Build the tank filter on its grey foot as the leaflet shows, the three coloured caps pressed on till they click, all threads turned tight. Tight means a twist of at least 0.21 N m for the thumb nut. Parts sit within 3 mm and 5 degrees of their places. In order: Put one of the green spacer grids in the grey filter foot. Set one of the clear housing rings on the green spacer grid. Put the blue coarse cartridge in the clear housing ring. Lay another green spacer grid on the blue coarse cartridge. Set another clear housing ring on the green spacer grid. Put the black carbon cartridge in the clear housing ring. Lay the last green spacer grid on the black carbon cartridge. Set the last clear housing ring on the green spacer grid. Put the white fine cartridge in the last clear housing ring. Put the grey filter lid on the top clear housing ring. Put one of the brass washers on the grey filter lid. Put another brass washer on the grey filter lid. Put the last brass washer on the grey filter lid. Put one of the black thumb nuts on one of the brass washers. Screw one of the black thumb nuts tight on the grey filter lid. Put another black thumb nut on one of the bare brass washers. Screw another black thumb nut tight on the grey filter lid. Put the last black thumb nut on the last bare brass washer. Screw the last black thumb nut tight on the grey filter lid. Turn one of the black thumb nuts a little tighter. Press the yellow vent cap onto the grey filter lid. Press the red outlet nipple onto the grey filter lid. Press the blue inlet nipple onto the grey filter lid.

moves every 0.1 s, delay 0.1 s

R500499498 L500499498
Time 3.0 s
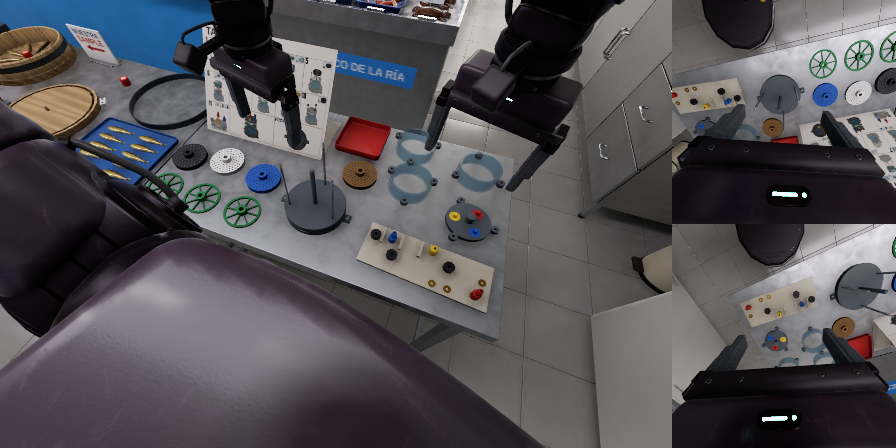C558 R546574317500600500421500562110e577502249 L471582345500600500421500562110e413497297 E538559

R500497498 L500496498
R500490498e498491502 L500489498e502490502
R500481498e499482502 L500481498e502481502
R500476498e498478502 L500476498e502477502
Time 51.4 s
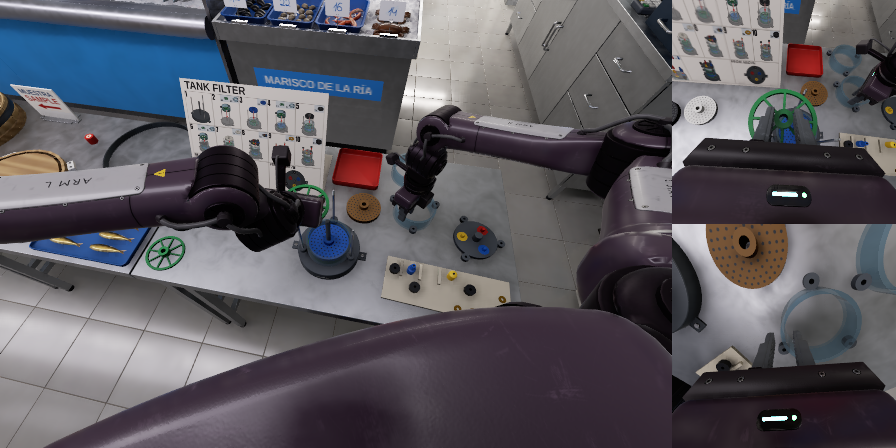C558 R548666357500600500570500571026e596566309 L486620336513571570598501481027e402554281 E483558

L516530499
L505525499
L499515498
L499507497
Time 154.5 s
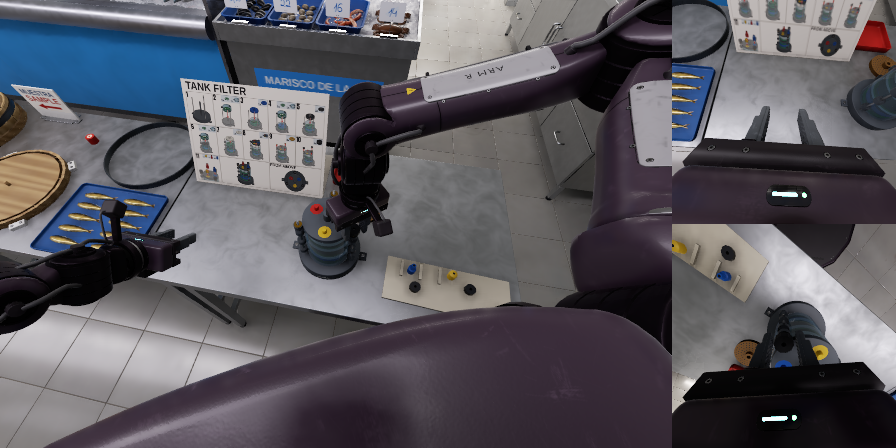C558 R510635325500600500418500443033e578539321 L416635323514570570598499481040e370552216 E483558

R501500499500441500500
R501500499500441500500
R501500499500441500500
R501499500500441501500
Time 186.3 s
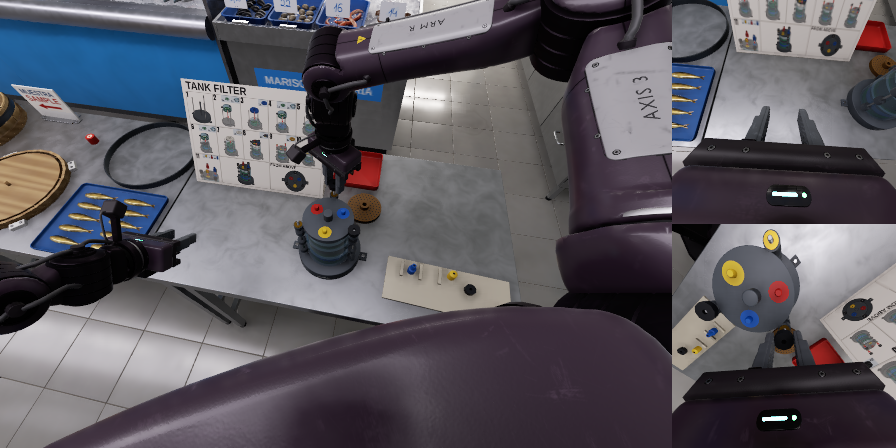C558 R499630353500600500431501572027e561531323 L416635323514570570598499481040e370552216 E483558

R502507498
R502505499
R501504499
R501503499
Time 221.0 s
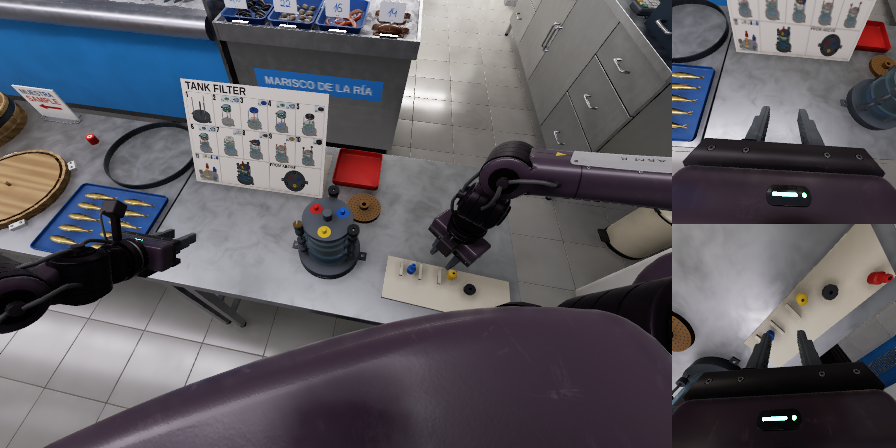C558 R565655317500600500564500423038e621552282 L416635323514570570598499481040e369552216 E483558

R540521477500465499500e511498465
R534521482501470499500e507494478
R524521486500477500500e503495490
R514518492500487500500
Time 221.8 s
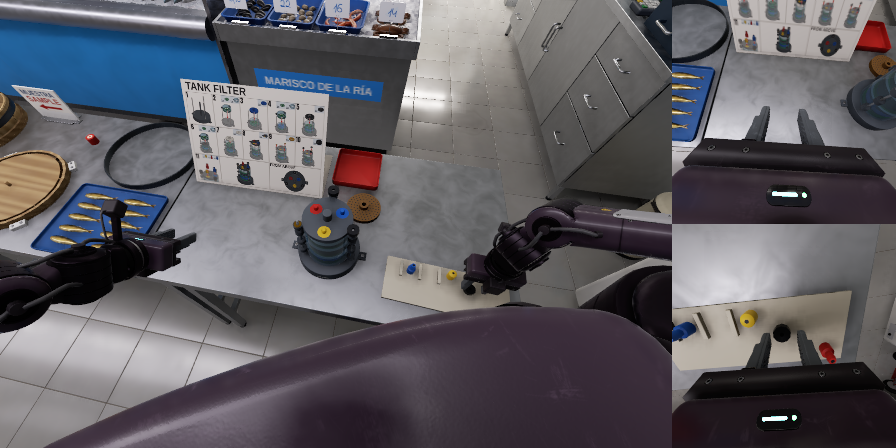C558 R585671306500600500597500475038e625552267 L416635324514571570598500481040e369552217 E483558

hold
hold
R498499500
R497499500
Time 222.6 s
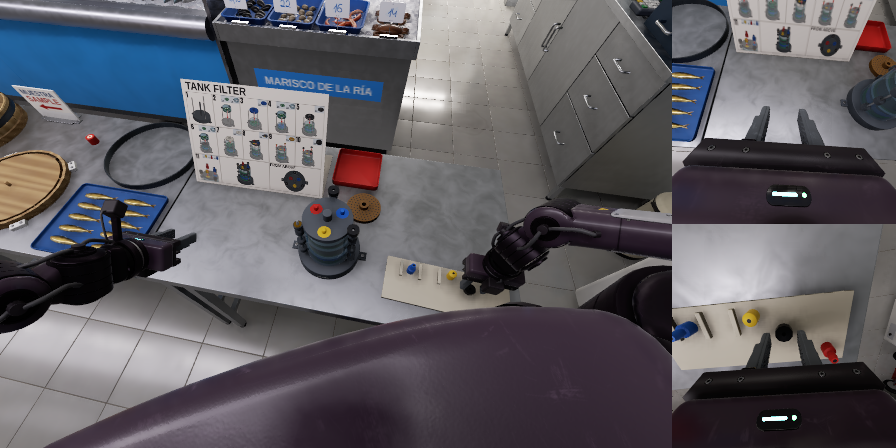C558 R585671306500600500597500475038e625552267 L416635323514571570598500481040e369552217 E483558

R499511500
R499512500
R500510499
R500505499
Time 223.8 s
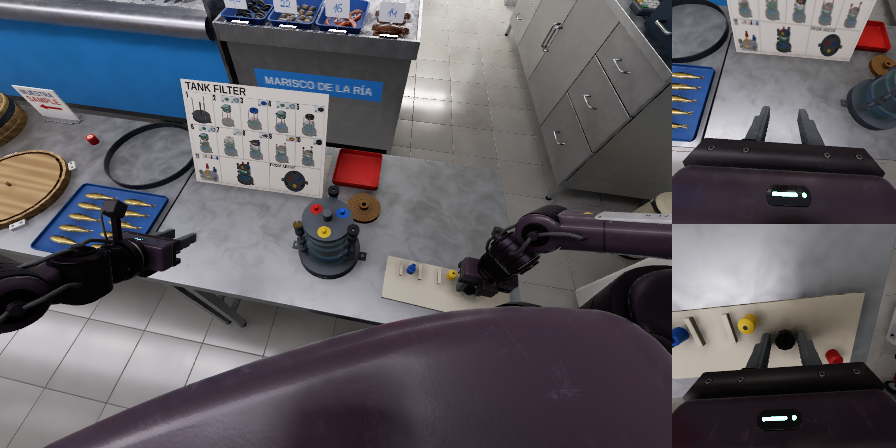C558 R584677306500600500597500475032e624553272 L416635323514571570598500481040e369552217 E483558

hold
hold
R500500499501500500492
hold
R500499499500500500500
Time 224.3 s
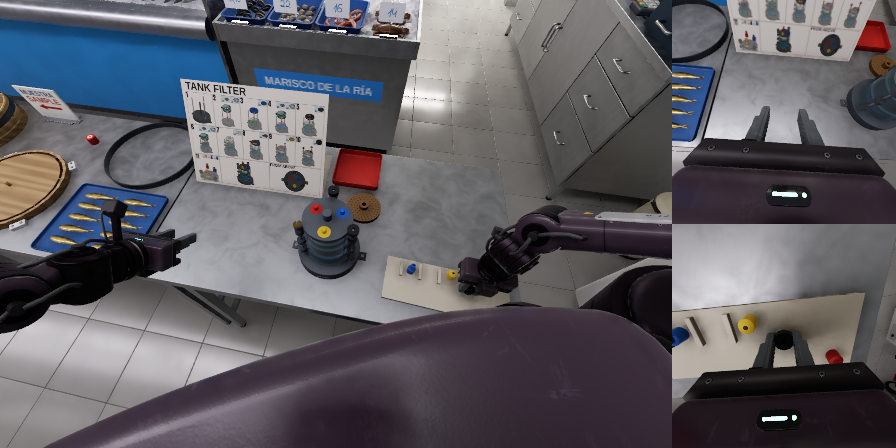C558 R584677306500600500597500475025e624553272 L416635323514571570598500481040e369552217 E483558

hold
hold
R500494499
R500486499
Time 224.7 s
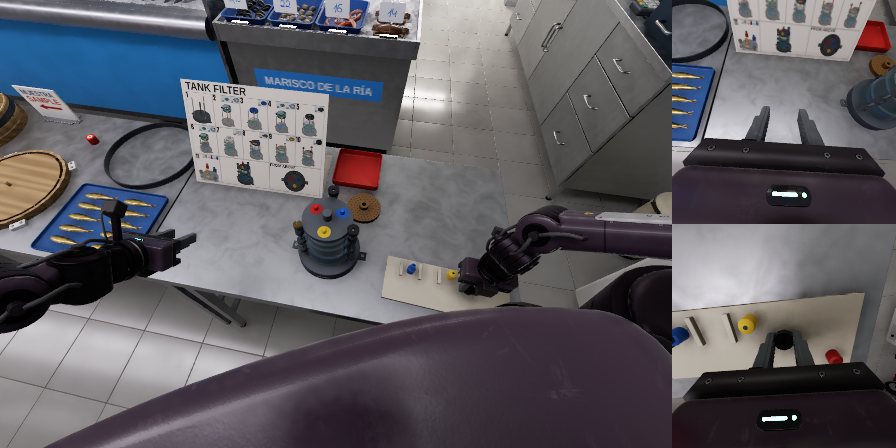C558 R584677306500600500597500475025e624553272 L416635323514571570598500481040e369552217 E483558

R500474499
R498463499
R495455499
R490451501
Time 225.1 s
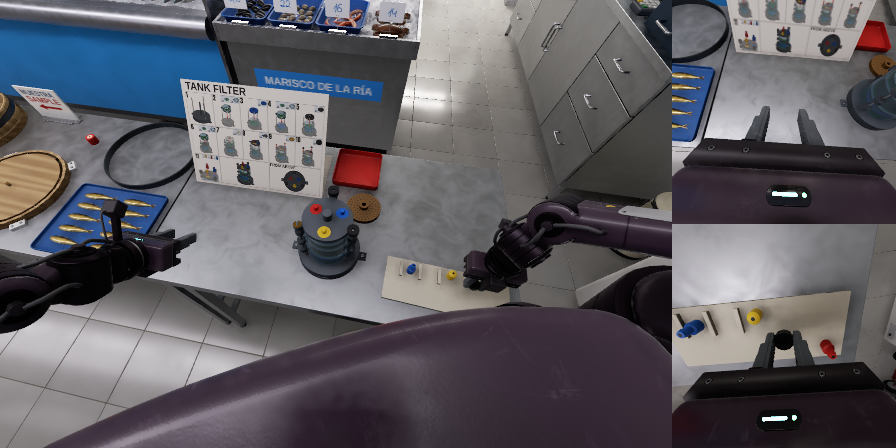C558 R584666306500600500597500475025e626551264 L416635323514570570598500481040e369552217 E483558

R482452503499499500500
R476455505499495500500
R473464506499483499500
R471473506500470500500
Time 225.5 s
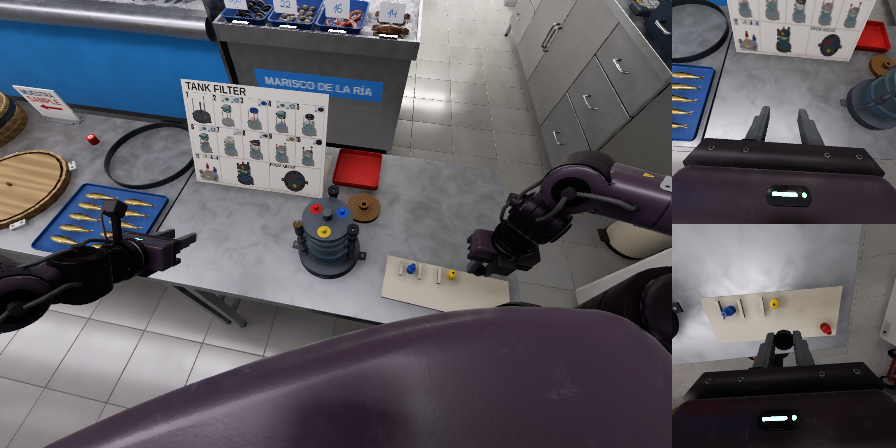C558 R577645308500600500598500478025e627550260 L416635324514570570598500481040e369552217 E483558

R467478507500463500500
R465481507500462500500
R462485508500464500500
R460489508500466500500e480496549 Le499500501
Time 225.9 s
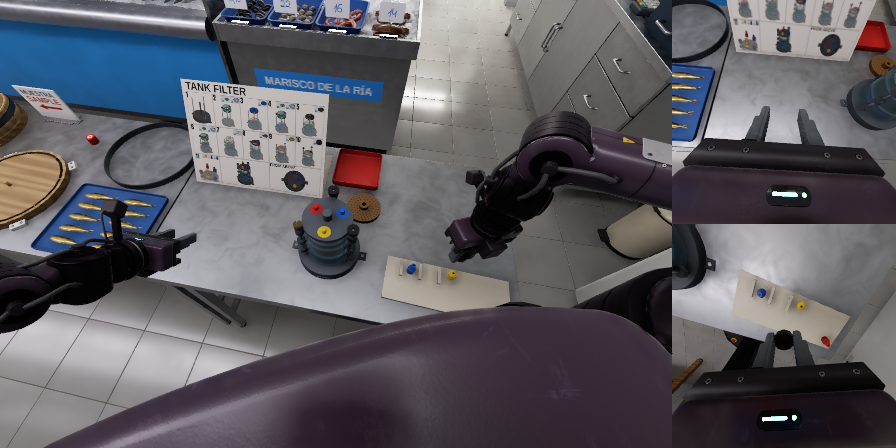C558 R563635311500600500596500529025e624551274 L416635323514571570598500481040e369552217 E483558

R457491509500465500500e473491552 Le499500501
R454492510500464500500e467485552
R452493510500463500500e460477550 Le501499502
R452492510500463501500e454467544
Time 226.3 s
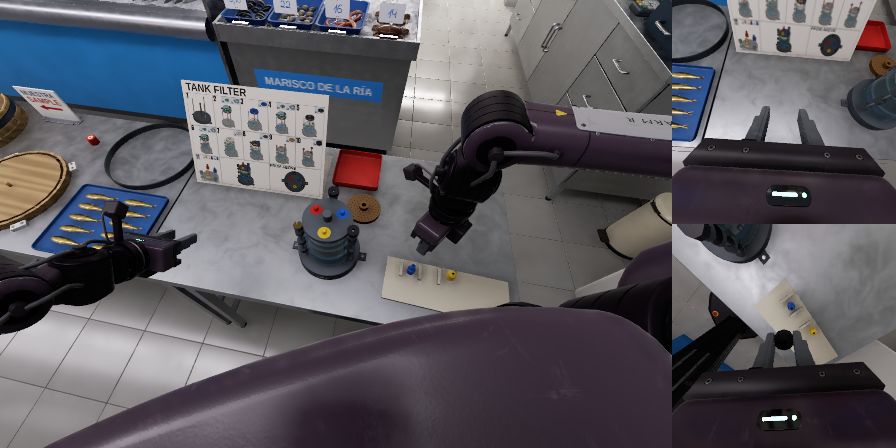C558 R544631316500600500567500575025e612547296 L416635323514571570598500481040e369553216 E483558

R453492510500463501500e451465537
R454492510500463500500e452473531
R453492510500463500500
R452492510500463501500
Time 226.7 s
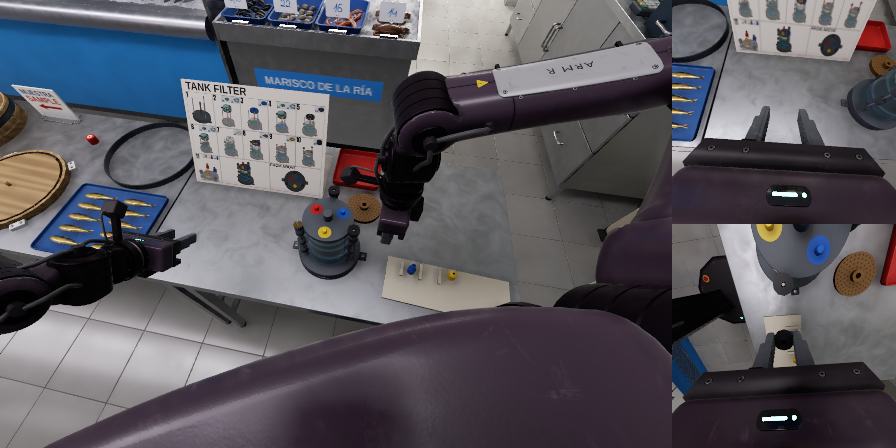C558 R523628321501600500515500599025e592534313 L416635323514571570598499481040e370552217 E483558

R453493510500463501500
R453493510500463501500
R453493510500462500500
R454492510500463500500e451488505
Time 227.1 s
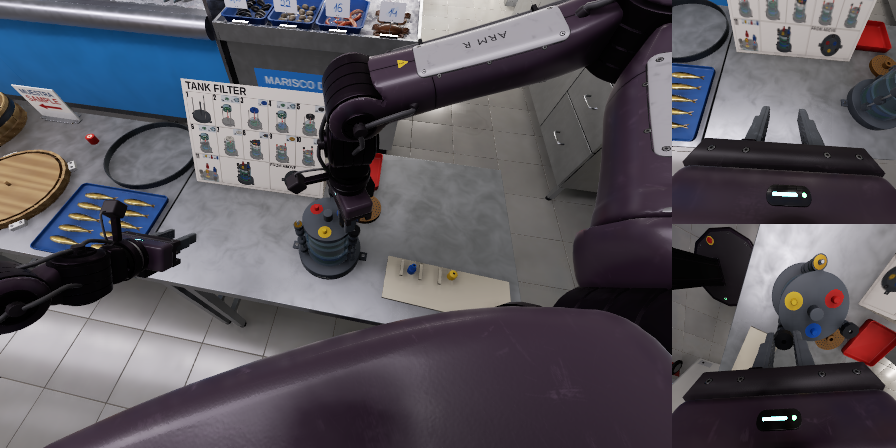C558 R502625326500600500459500591025e571529321 L416635323514571570598499481040e370552216 E483558

R458492510500466501500
R463493509500470501500
R474496506500477501500
R484497503501486501500
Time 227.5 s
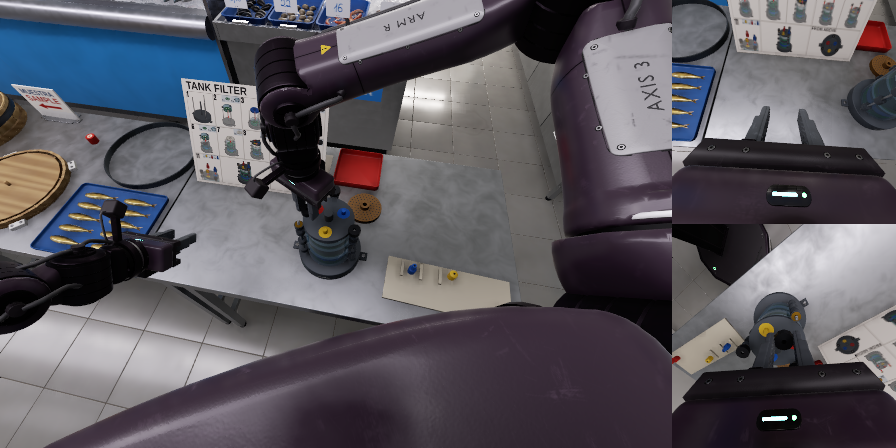C558 R483622330501600499419501559025e552525322 L416635323514570570598499481040e370552216 E483558

R494498501501493501500
R500499500500498500500
hold
hold
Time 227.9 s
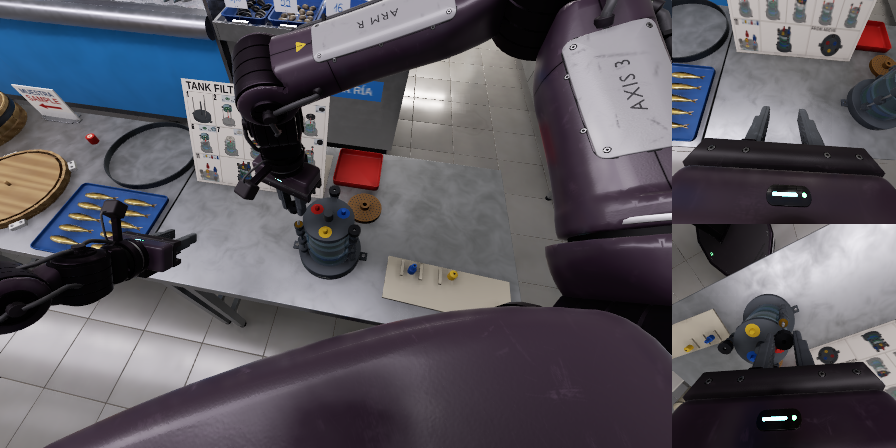C558 R478621331500600500412500547025e547524322 L416635323514570570598499481040e370552216 E483558

hold
hold
hold
R503500499
hold
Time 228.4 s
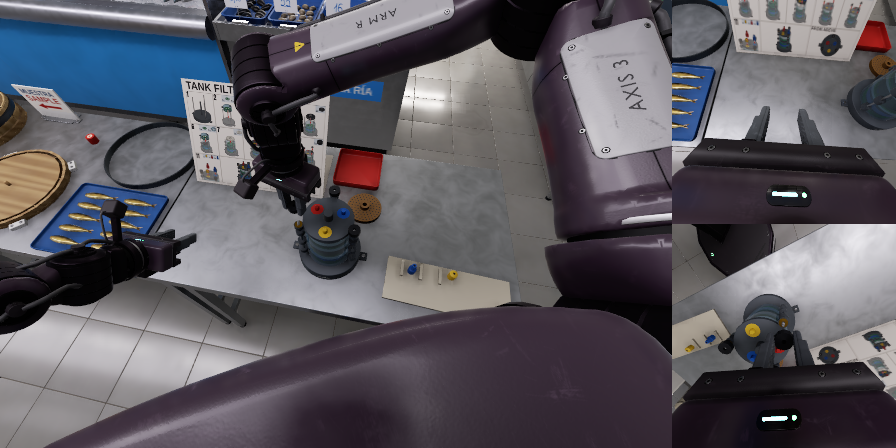C558 R478621331500600500412500548025e547524322 L416635323514570570598499481040e370552216 E483558

hold
R502499499
hold
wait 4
R501503499
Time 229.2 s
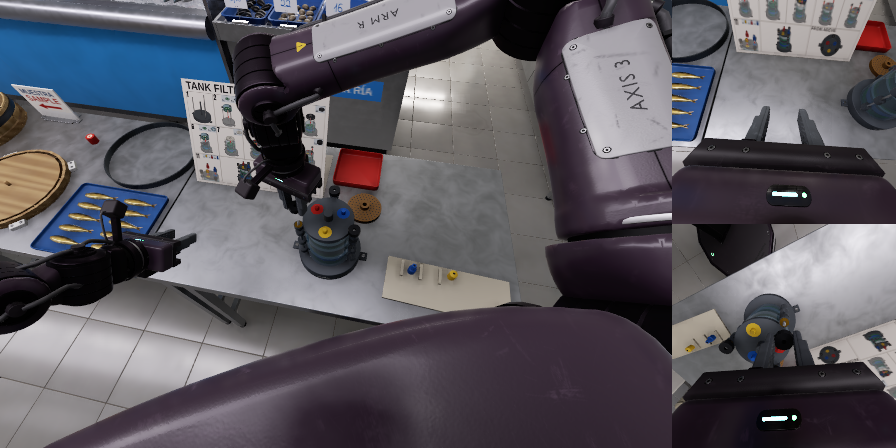C558 R479621331500600500412500548025e548524322 L416635323514570570598499481040e370552216 E483558

R501509499
R501516498
R502521499
R501519499
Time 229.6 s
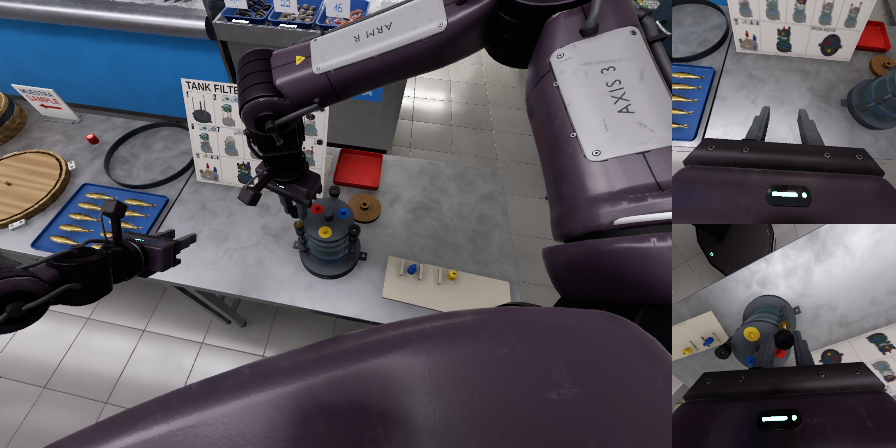C558 R479627331500600500412501548025e547526323 L416635323514570570598499481040e370552216 E483558

R501514498
R502509499
R502507499
R501505499
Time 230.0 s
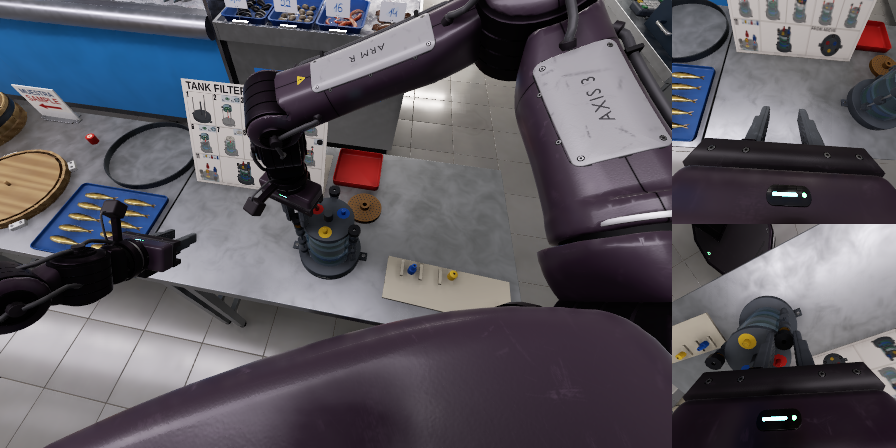C558 R479633331500600500412500548025e545530323 L416635323514570570598499481040e370552216 E483558

R501504499
hold
hold
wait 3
R501500499500524500500
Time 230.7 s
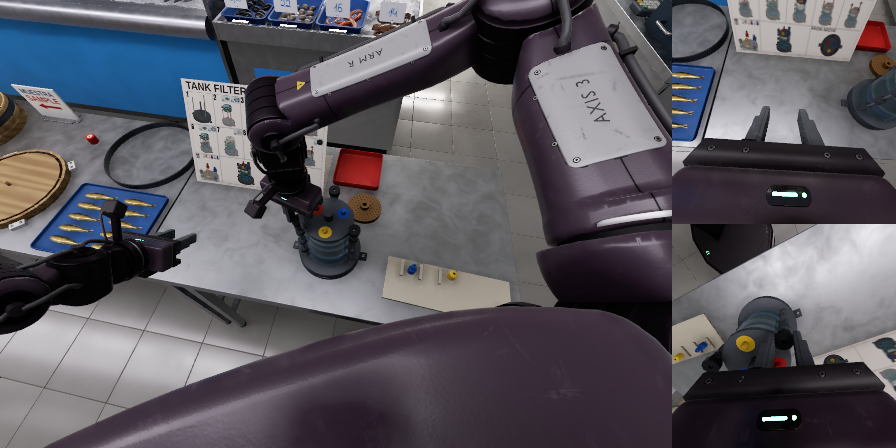C558 R478634331500600500412500548025e545531324 L416635323514570570598499481040e370552216 E483558

R501500499500549500500
R501500499500557500500
R501500499500557500500
R501500499500558500500e499506501
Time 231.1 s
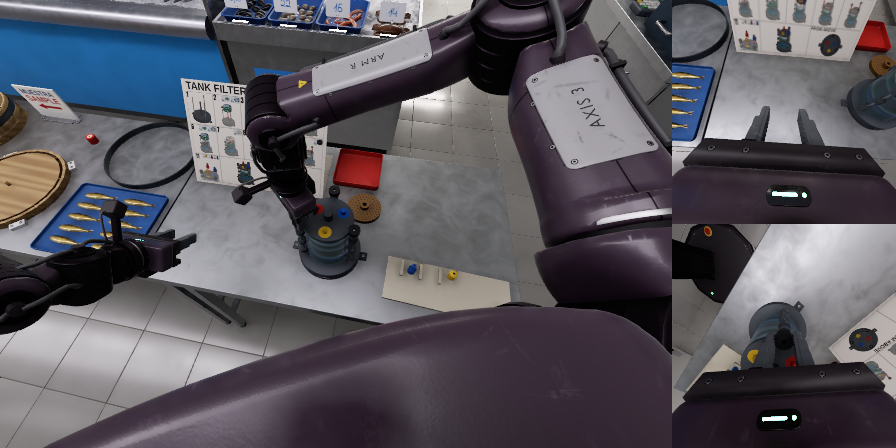C558 R478634331500600500452500588025e546536325 L416635323514570570598499481040e370552216 E483558

R501500499500558500500e498501500
R501500499500558500500e499499500
R501500499500558500500e498501500
R501500499500558500500e499500500
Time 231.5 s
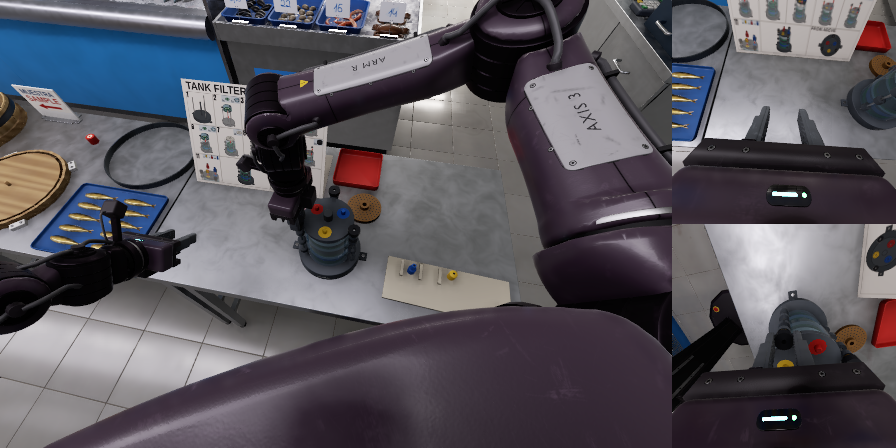C558 R478634331500600500538500593025e547537325 L416635323514570570598499481040e370552216 E483558

R502500499500558500500e498502500
R502500499500558500500e499501500
R502500499500558500500e498502500
R502500499500557500500e498501500
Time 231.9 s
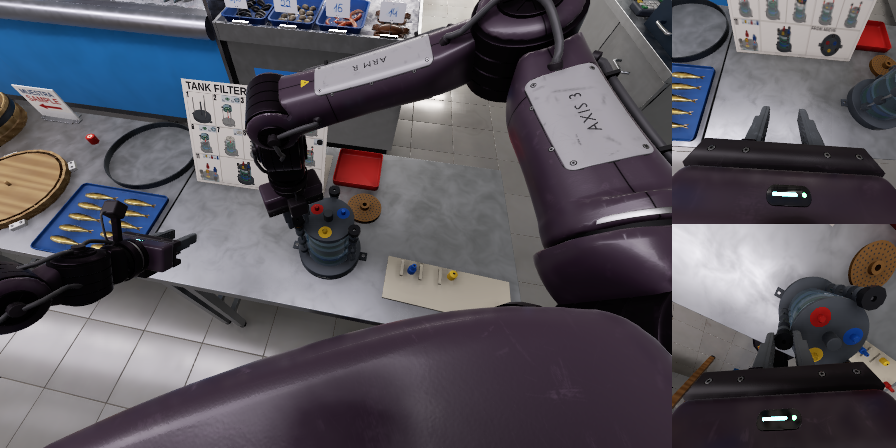C558 R479634331500600500596500530025e547537325 L416635323514570570598499481040e370552216 E483558

R502500499500558500500e498501500
R502500499500558500500e497501500
R502500499500558500500e498501500
R502500499500558500500e497501500
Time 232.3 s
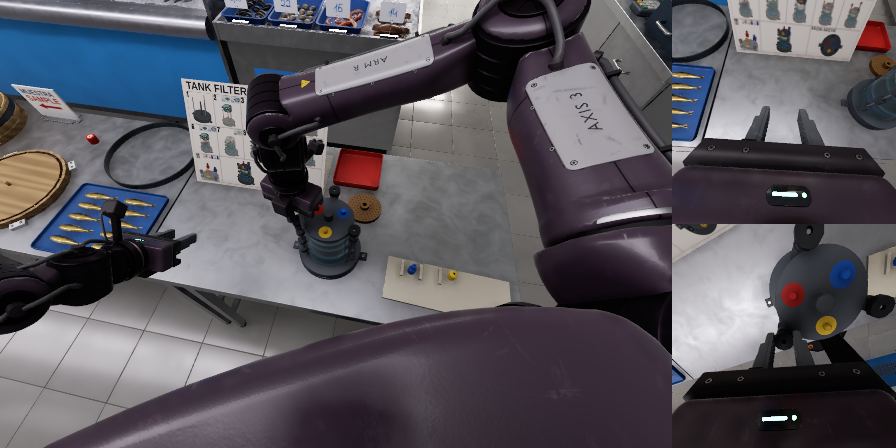C558 R479634331500600500584500445025e548538325 L416635323514570570598499481040e370552216 E483558

R502500499500557500500e497502500
R502500499500557500500e497502500
R502500499500558500500e498502500
R502500499500558500500e497502500
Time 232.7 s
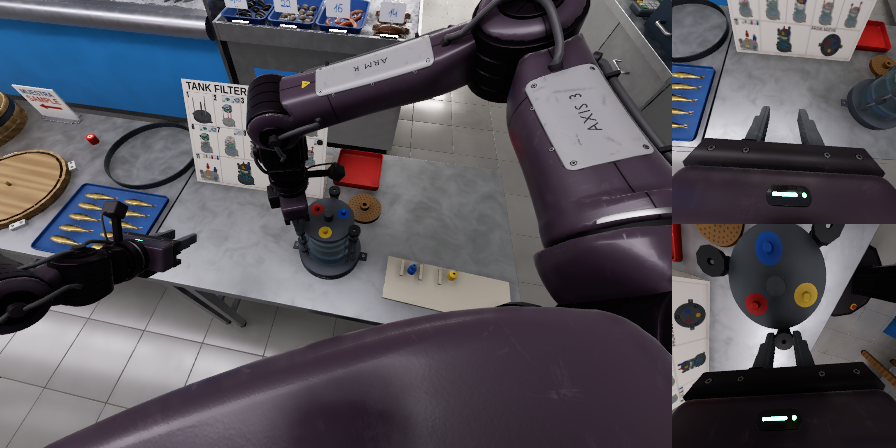C558 R479635331500600500511500401025e548538325 L416635323514570570598499481040e370552217 E483558

R502500499500558500500e497502500
R502500499500558500500e497501500
R502500499500554500510
R502500499500538500508e500507501
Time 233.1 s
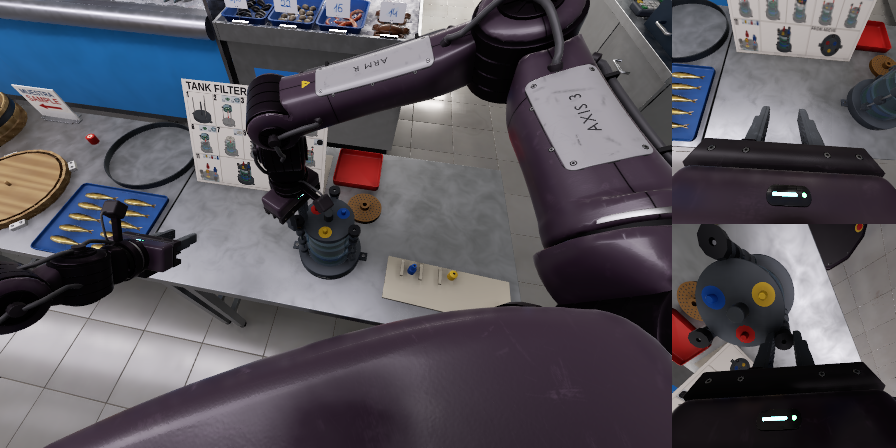C558 R479635331500600500430500428025e548538325 L416635323514570570598499481040e370552216 E483558

R502500499500520500500
R502500499500508500500
R501500499
hold
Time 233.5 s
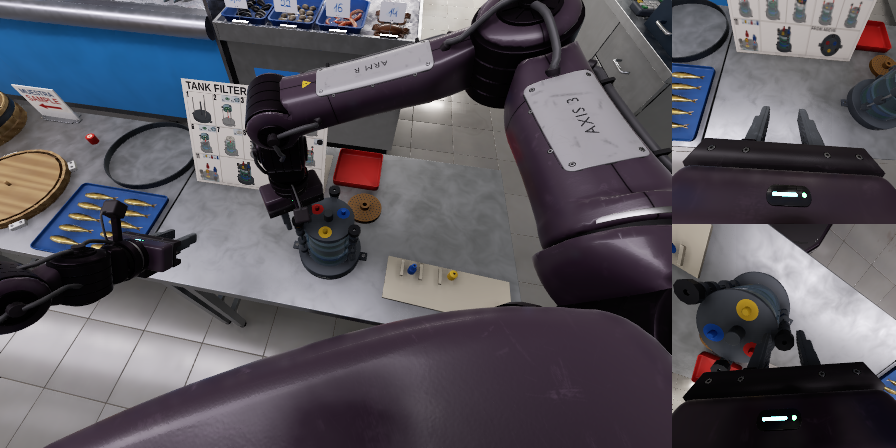C558 R479635331500600500409500459035e548540326 L416635323514570570598499481040e370552216 E483558

hold
hold
hold
R501499499500475500500
R501499499500450500500e495488498
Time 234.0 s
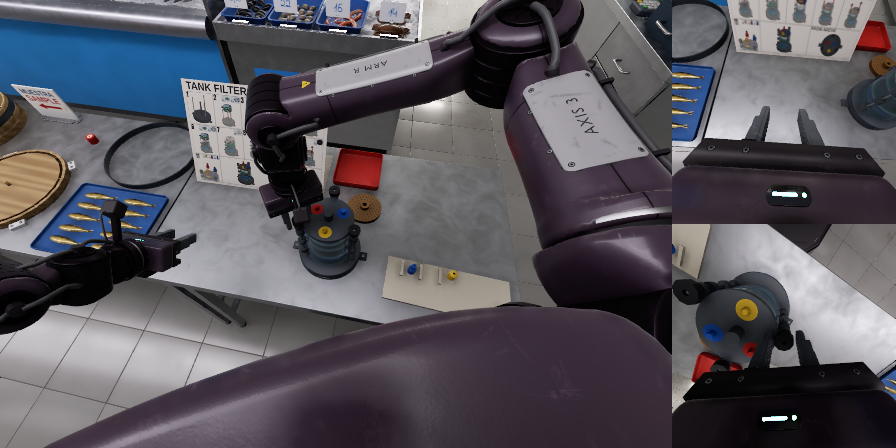C558 R478635331500600500411500455033e548540326 L416635323514570570598499481040e370552216 E483558

R502499499500442500500
R502499499500442500500e493484496
R501500500500441500500
R501499500500441500500e491485495
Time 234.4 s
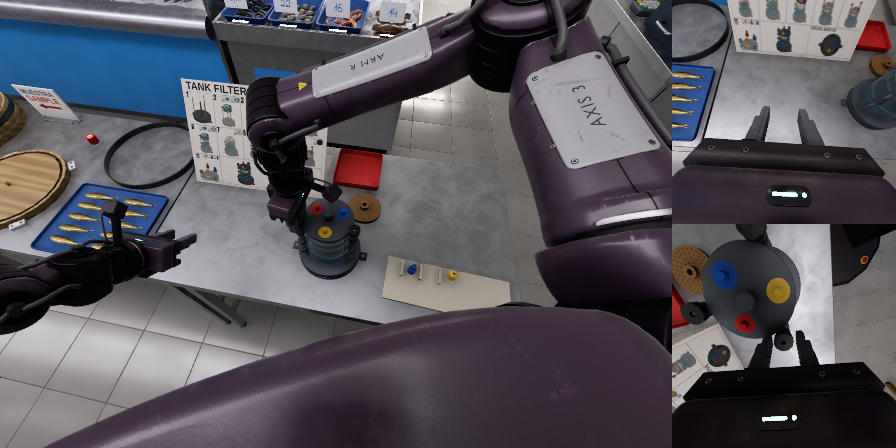C558 R479635331500600500478500402033e546534324 L416635323514570570598499481040e370552216 E483558

R501499499500442500500
R502499499500441500500e491484494
R502499499500441500500
R502499499500441501500
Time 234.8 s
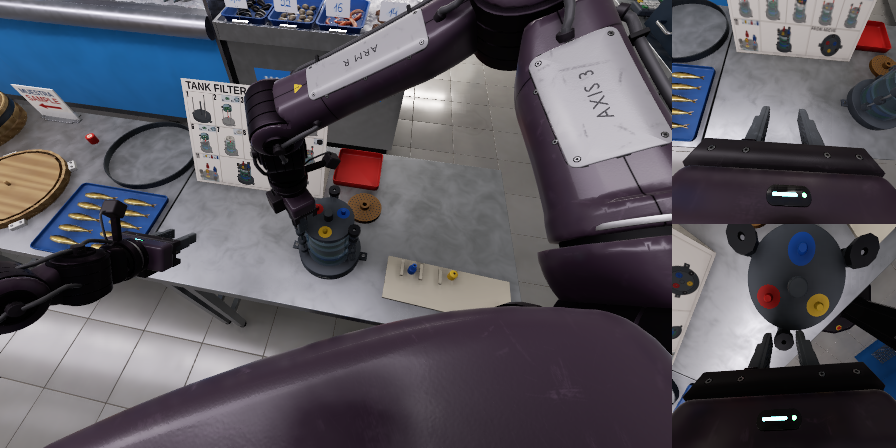C558 R479634331500600500563500422033e543527322 L416635323514570570598499481040e370552216 E483558

R501499499500441501500e489484492
R501499500500441500500e490488494
R501499500500441500500e494496497
R502500499500442500500e498500499
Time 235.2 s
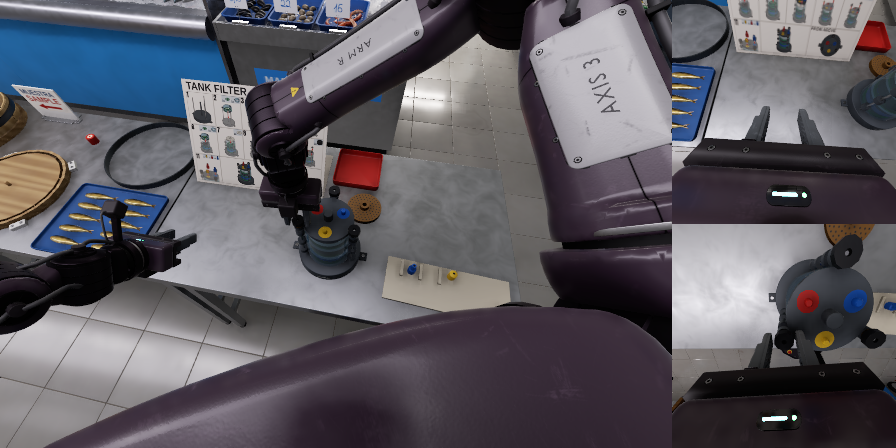C558 R478635331500600500600500501033e539521319 L416635323514570570598499481040e370552217 E483558

R502499499500442500500e499502501
R502499499500442500500e499501501
R501500499500441501500e498500500
R501500499500441501500e499502500
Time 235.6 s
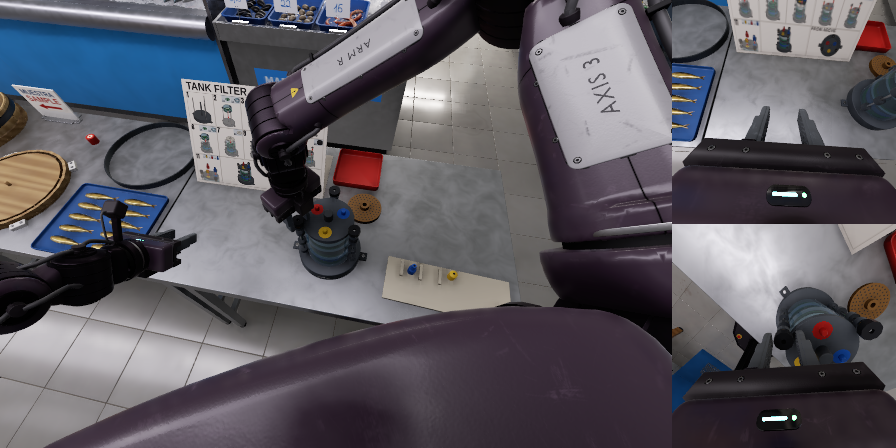C558 R479635331500600500563500578033e539520319 L416635323514570570598499481040e370552216 E483558

R501499499500441500500e499502500
R502499499500441500500e497500499
R501499500500441500500e498500500
R502499499500444500484e499502501
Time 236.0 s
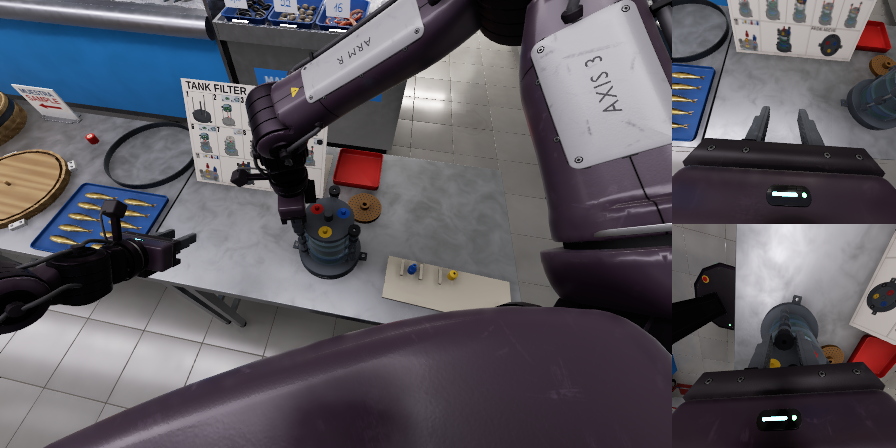C558 R479634331500600500478500597033e539520319 L416635323514570570598499481040e370552216 E483558

R502499499500461500500e501504502
R501499499500484500500e503508504
R501500499500517500500
R502500499500545500500
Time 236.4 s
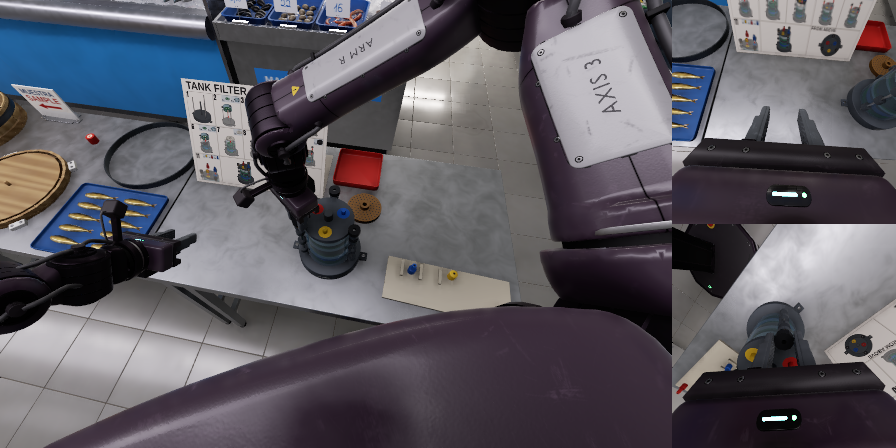C558 R478634331500600500439500580027e540521320 L416635323514570570598499481040e370552216 E483558

R502500499500557500500
R502500499500560500500
R502500499500560500500
R502500499500559500500
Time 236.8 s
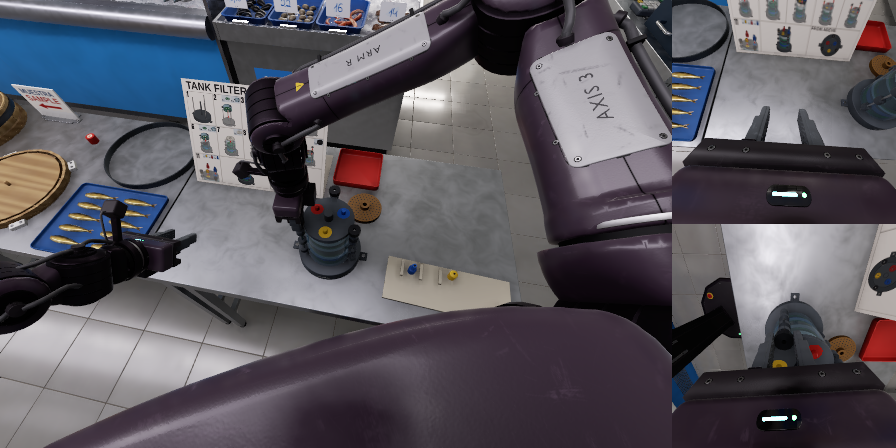C558 R479634331500600500520500598027e544528323 L416635323514570570598499481040e370552216 E483558

R502500499500559500500e504514504
R502500499500558500500e500508502
R502500499500558500500
R502500499500559500500
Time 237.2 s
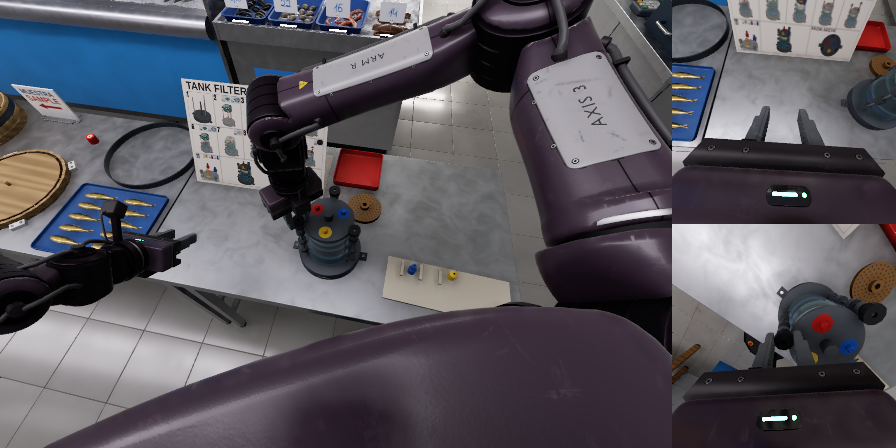C558 R479635331500600500589500546027e546534324 L416635323514570570598499481040e370552216 E483558

R502500499500559500500e501511502
R501500499500559500500e498501500
R501500499500559500500e497501500
R501500499500559500500e495497499
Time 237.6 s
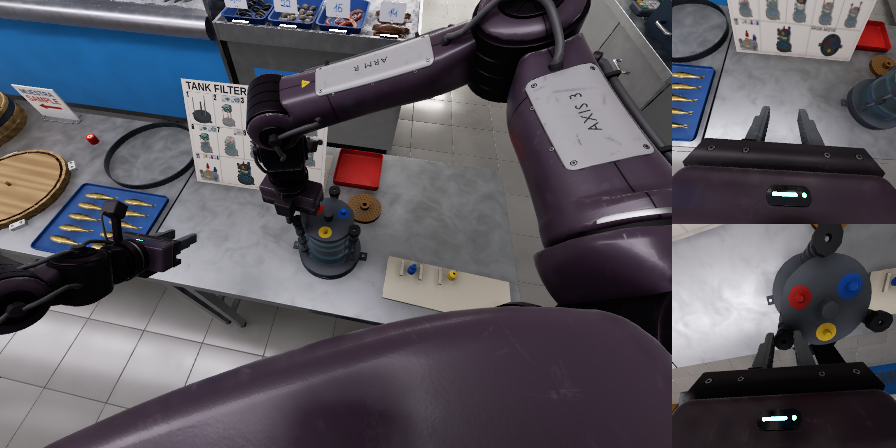C558 R479634331500600500595500469027e548538325 L416635323514570570598499481040e370552216 E483558

R501500499500559500500
R501500499500559500500e498502500
R502500499500559500500e498501500
R501500499500559500500e498500500
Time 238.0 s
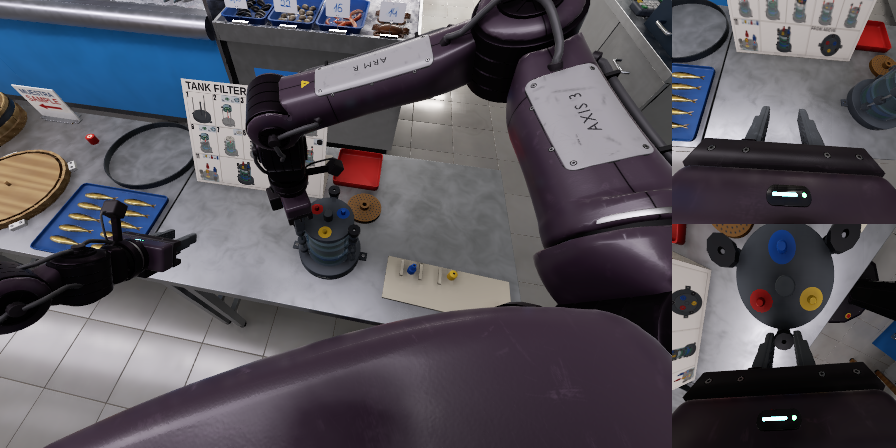C558 R478634331500600500524500403027e547538325 L416635323514570570598499481040e370552216 E483558

R501500499500559500500e497501500
R501500499500559500500e498500500
R501500499500559500500e497503500
R501500499500556500510
